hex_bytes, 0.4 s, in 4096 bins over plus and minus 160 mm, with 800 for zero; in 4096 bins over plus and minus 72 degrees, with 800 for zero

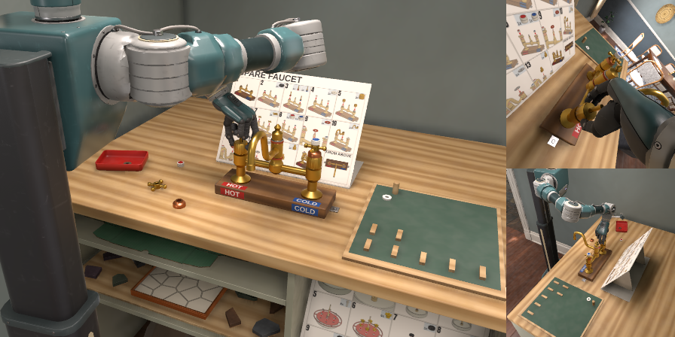R -23 511 1175, 0 100 -1, 94 0 -33, 30, tips 15 23 124, 24 68 126, 6 69 125, -10 40 63, -21 39 57. Base. Camera 1512, 1 45 89, 100 -2 0

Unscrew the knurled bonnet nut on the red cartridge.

7FD80C7FF7FA7FD488D6F8148247EC7F67E97F28017E87F68018007CC80680D7E1800800800
